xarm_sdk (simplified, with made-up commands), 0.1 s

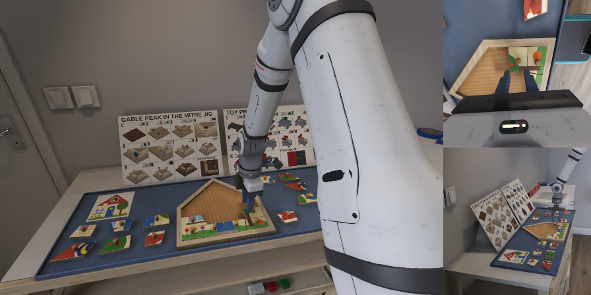R 518 -6 68, 1 0 -100, -100 -8 -1, 30. Camera 22 165 548, 87 -15 -47, -17 -98 -1
arm.set_servo_cartesian([517.5, -5.9, 68.0, -179.5, -0.3, -85.7])
arm.set_gripper_position(229)

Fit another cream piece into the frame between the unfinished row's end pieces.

arm.set_servo_cartesian([523.1, 49.9, 71.9, -179.6, -0.2, -85.6])
